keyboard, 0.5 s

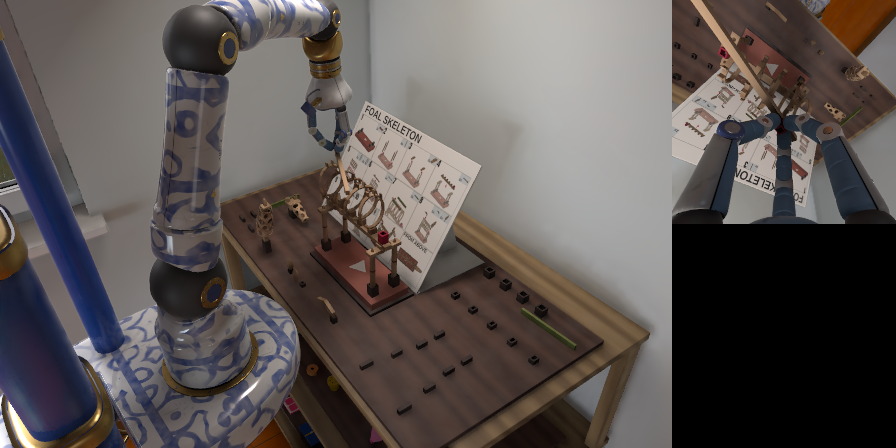R -34 495 1002, 4 100 1, -60 1 80, 6, tips 0 -13 146, 7 4 146, -11 6 147. Base. Camera 833, -3 57 82, 100 6 0

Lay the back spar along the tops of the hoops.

> a5 f11 w34 k1 q20 x6
